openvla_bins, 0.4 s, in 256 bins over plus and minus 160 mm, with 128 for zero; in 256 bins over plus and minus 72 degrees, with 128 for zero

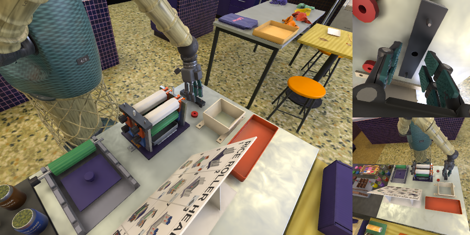R 89 -108 853, 18 81 56, 68 -51 52, 44. Base. Camera 1432, 5 -68 -73

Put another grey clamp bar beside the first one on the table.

128 124 124 128 128 128 100 128 128 128
